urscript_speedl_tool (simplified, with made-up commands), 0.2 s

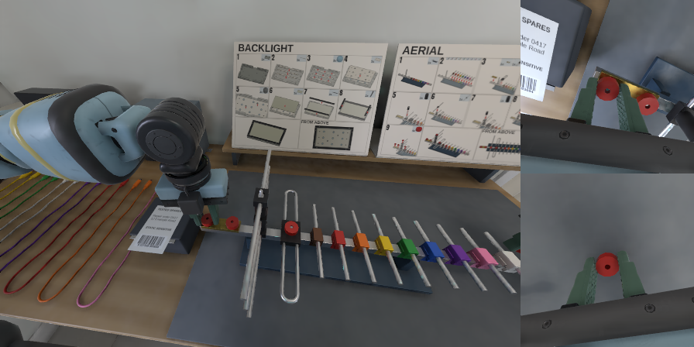R 585 377 182, 0 100 0, 100 0 -9, 27. L -114 322 215, 1 100 0, 100 -1 6, 26. Base. Camera 430, 0 67 75, 100 0 0

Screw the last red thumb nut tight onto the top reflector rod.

right: speedl(in_tool([0.000, 0.000, 0.000, 0.00, 0.00, 0.00]), a=5)
right: rq_move(253)
left: speedl(in_tool([0.000, 0.000, 0.000, 0.00, -0.01, 0.58]), a=5)
left: rq_move(255)
set_base([0.000, 0.000, 0.00])
